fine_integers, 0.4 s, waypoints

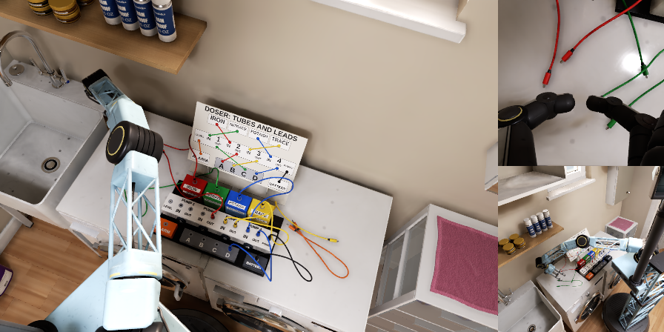R 552 665 94, 5 -38 -92, -91 -40 12, 15, tips 0 -21 158, 30 125 157, 0 18 160, -30 125 157. Base. Camera 169 -161 1401, 39 27 -88, 64 -76 5
55165,66480,9397,23799,-15072,3637,1491,0,-2070,15812,3034,12501,15661,0,1752,15996,-3034,12479,15671,0,0,0

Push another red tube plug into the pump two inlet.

62258,64742,5141,22186,-19578,-821,1373,0,-2016,15836,3034,12506,15655,0,1820,16010,-3034,12444,15761,15,4,-5
